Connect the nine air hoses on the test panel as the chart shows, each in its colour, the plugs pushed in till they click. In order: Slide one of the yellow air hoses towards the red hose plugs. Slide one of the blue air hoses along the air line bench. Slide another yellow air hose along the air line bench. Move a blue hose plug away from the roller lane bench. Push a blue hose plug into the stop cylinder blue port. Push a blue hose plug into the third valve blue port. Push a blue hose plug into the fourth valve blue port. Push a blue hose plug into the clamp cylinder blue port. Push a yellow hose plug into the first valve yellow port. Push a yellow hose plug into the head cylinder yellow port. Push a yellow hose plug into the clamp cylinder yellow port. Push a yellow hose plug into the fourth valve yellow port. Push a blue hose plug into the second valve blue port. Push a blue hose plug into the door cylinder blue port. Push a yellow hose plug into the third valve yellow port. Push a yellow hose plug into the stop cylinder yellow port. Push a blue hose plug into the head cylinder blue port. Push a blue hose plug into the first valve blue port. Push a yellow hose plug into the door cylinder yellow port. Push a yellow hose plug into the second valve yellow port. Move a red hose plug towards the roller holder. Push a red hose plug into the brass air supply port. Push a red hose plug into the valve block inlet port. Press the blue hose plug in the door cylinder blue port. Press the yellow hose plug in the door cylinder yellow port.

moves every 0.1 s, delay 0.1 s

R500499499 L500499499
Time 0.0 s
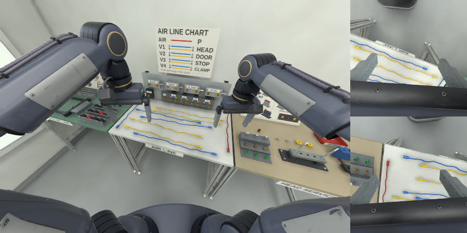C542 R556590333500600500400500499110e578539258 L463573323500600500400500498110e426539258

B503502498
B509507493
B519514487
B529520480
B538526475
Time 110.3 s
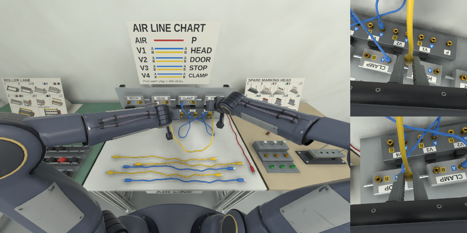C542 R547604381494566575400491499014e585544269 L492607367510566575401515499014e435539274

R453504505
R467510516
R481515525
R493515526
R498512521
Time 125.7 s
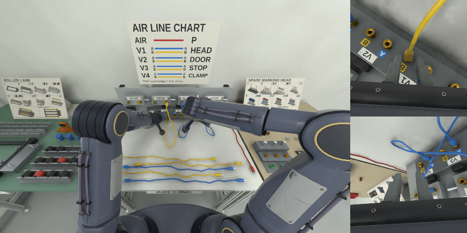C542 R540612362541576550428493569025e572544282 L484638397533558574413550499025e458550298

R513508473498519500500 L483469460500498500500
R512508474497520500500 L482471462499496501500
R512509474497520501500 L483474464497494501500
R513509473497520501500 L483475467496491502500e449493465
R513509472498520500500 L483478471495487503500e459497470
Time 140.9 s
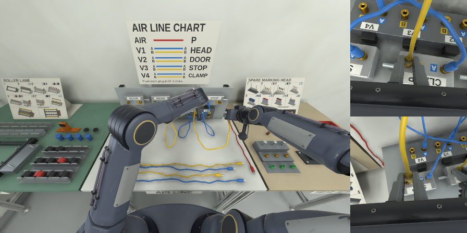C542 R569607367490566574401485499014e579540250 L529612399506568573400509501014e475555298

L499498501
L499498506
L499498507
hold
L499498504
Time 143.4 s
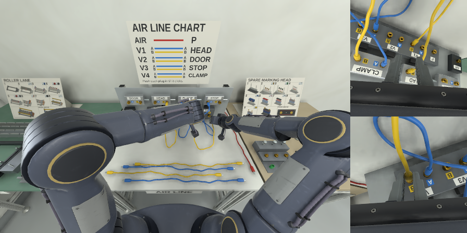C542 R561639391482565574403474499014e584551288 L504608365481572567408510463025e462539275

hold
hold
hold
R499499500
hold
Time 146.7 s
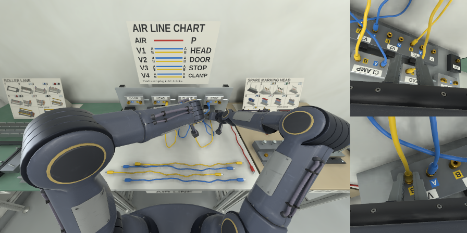C542 R560641401481566573403474499014e581555297 L504608365481572567408509463025e462539275

R500498503502501500511
hold
hold
hold
R499498497 L498499497500499500500
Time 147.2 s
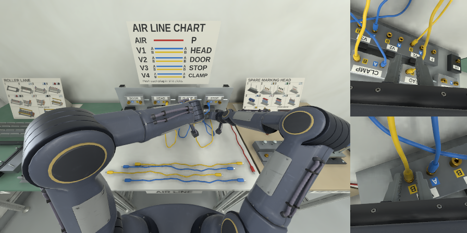C542 R560641402482566573404474500025e581555297 L504608365481572566408509463025e462539275

R501492491 L491501493500496500500
R503485483 L480504488499493500500
R506475472 L466508479498487499500
R508467462 L455511472498483499500
R510464459500503499500 L448513468498480499500
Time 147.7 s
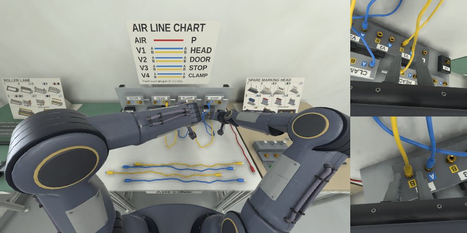C542 R562635395482565574404474500025e582551289 L497610361474573563412509453025e460538272

R509467462499506499500 L448513468497480499500
R507472468497509499500e481481461 L452513470497481499500
R507476472496512500500e483486467 L456512472497482500500
R508481476496514500500e487490471 L459511474498483500500
R507485477497515500500e493494475 L460510475498484499500
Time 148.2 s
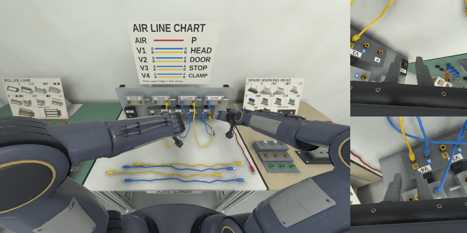C542 R567620378492567573404475512025e576540267 L472617345456576548433508427025e450536266

R507487476497515499500 L460511474498484499500
R506491473496517499500 L456512471497482499500
R506495469495520499500 L452514468497481499500
R505501465495521499500 L451515467497480499500
R504505463496521499500 L453517468497479500500
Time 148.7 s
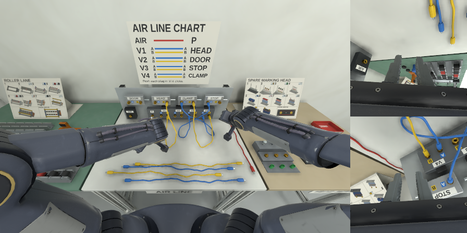C542 R570615365512572568411477540025e577539255 L450624332446579530458505410025e441536262

R503508463496520499500 L465526475497479500500
R502509462495521499500 L477537482497479499500
R502511462495521499500 L489539490498483499500
R502512462495521499500 L496533495498487500500
R502513461495520499500 L499521497499493500500
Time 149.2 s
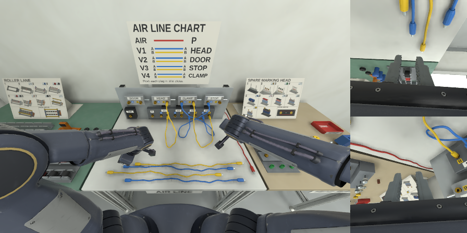C542 R572619346536576554432483571025e582541251 L434639320440580505492501400025e443537268

R501514461494520500500
R500515462495520500500
R500517464495521499500
R501521469494521499500
R501523474494520500500
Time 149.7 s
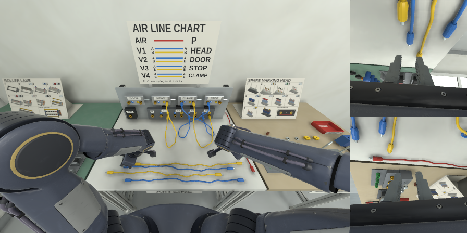C542 R573626327552579531461490592025e579540253 L434644320440580501499500400025e448538273

R500528481495520500500
R500532488495520500500e456494535
R500529494496517499500e456497535 L500500500
R500522496497513500500
R500512497499507500500
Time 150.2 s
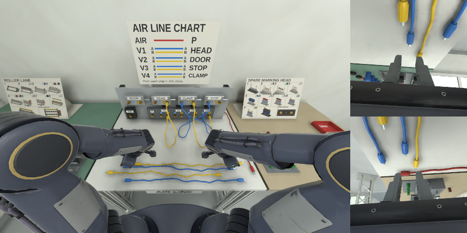C542 R574641319560580504495499600025e562537267 L434644320440580501498500400025e448538272

R500505498500503500500
hold
hold
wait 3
L501500500
hold
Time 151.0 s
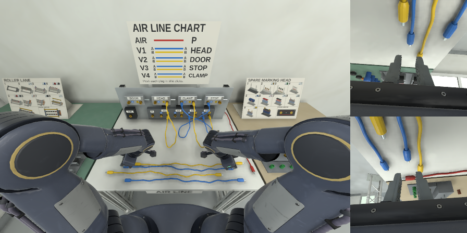C542 R574644318560580499502500600025e557537272 L434644320440580501498500400025e448538273

hold
hold
R499507499500500496500 L500508498500499504500
R498516498500500492500 L500517498500498508500
R498523499499500489500 L500523499500498511500
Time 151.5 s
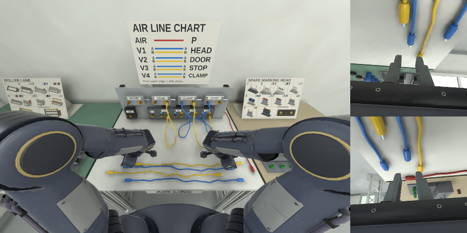C542 R574645318561579499502500600025e555538273 L435645320439579501499500400025e451538275

R500524499500499489500 L500523499500498511500
R500520499500499491500 L500519498500499509500
R501513498500500494500 L499513498500499506500
R500506498500500497500 L499506498
L500502499500500501500
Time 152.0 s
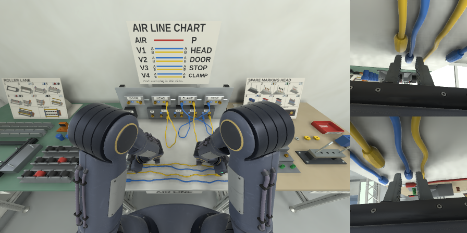C542 R573656318574568499501500600025e536544287 L435656319426568498502500400025e469545287

R500499499
R500499500500500500475 L500499499500500500475
hold
hold
hold
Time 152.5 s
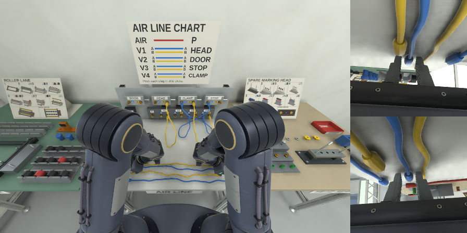C542 R573656318574567499501500600018e534545288 L435656319426567498502500400025e470546288

hold
hold
hold
hold
R499490499501497500500 L501491500501503500500
R497480501501494501500 L502480501501506500500
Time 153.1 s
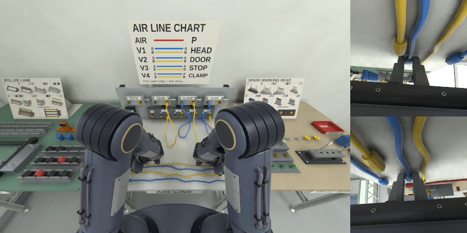C542 R573656318574567499501500600014e534545288 L434656319426567498502500400014e470546288

R493467503501489501500 L504467503501511500500
R488460507501485501500 L505459507500515500500
R480457512501482501500 L504456512501518499500
R474457516502480501500 L504457516501520499500
R471457519502479501500 L504458518501521500500
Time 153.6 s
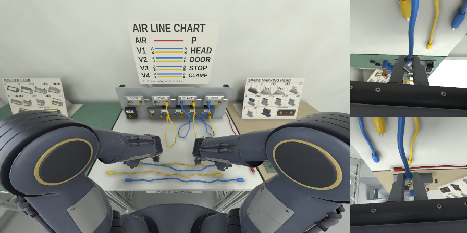C542 R567638322570569518476498597014e549537271 L437638324429568517478501403014e456538272

R470458519502479501500 L504458519501521500500
R469461520502479501500 L503460521501521500500
R468464520502480501500 L501464523501520499500
R468469521502480501500 L499468527502520499500
R467474522502480501500 L496473530502520499500
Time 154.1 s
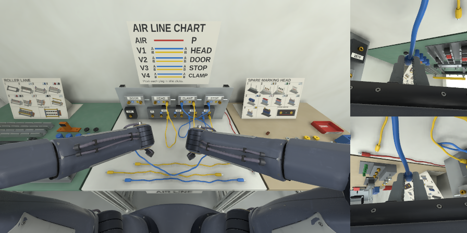C542 R551618332557569545443494582014e564536259 L438618335441569543444503418014e434537257

R465481524502479501500 L493478535501521500500
R464486525501479502500 L490483538501521499500
R462490526501479502500 L487486543502521499500
R462493527502479502500 L485490545502521499500
R462496527502479502500 L485492546501521499500
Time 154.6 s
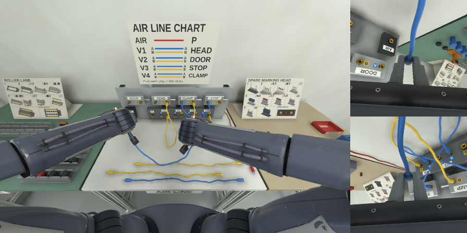C542 R533610345535569563418491556014e564536259 L433608355462568562418506443014e425539253

R462496527502479502500 L485493547501521499500
R464496525502481502500 L486494544501519499500
R465496523502481502500 L488496542501519499500
R465497522502481502500 L492501540502519499500
R465497522502481502500 L496509539502518499500
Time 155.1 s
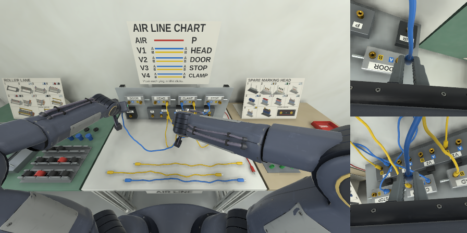C542 R513608359509567573404487523014e558536264 L426606378487568572403507476014e429538261

R469497520501483502500 L499514535502516499500
R474497517501486501500 L502515529501514499500
R484497510501491501500 L503510517501509499500
R493498503 L503504506500504499500
hold
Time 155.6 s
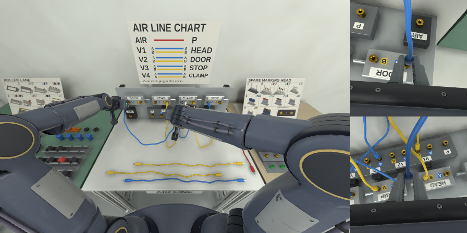C542 R500607367490566574401485500014e554537269 L425612392504567574400508499014e425543275

hold
L501500499
hold
hold
R502500499
hold
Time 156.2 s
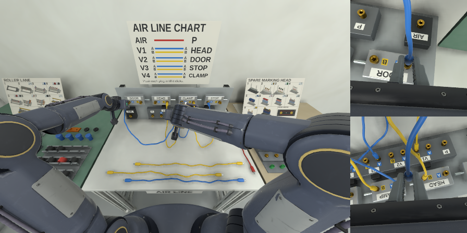C542 R500607367490566574401485500014e554537270 L425612392505567574400509499014e424543276

hold
R501499498 L501499499
hold
hold
L501499504
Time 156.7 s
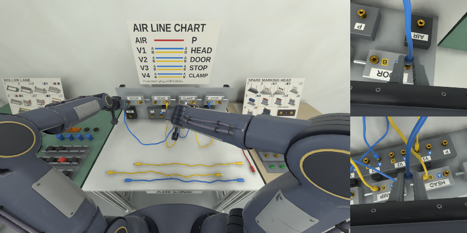C542 R500607367490566575401485500014e554537270 L426612392505567574400509499014e424543276

L501499509
L501500513
L500499514
L500499515
L501499518
